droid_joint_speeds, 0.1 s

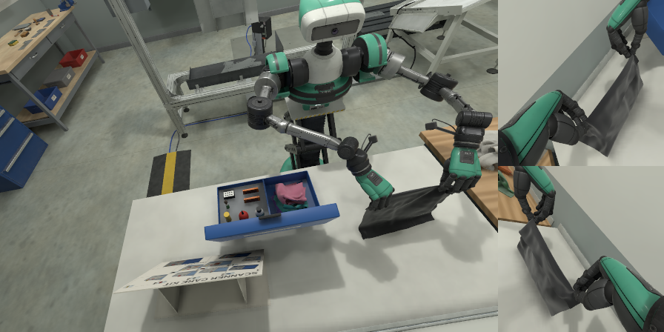R joints 104 26 -98 77 -102 44 -152, 649 2 1058, 16 10 -98, 83 53 19, 0, tips 14 38 124, 21 50 125, 4 49 126, -13 47 121, -27 49 109. L joints 70 49 -50 87 70 -61 2, 638 224 1059, 17 -9 -98, -87 44 -19, 0, tips 16 -40 123, 21 -54 125, 4 -55 125, -12 -51 121, -28 -52 109. Torso joints 280. Base. Camera 974 -364 1781, -62 -4 -78, 12 98 -14

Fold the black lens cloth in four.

[-0.03, 0.10, -0.08, 0.29, -0.11, 0.06, 0.23, 1.00, 0.000, 0.000, 0.000, 0.000, 0.000, 0.000, 0.000, 0.000, 0.000, 0.000, 0.000, 0.000, 0.000, 0.000, 0.000, -0.01, 0.22, -0.23, 0.28, 0.04, 0.04, 0.20, 1.00, 0.000, 0.000, 0.000, 0.000, 0.000, 0.000, 0.000, 0.000, 0.000, 0.000, 0.000, 0.000, 0.000, 0.000, 0.000, 0.007, 0.000, 0.000, 0.00]
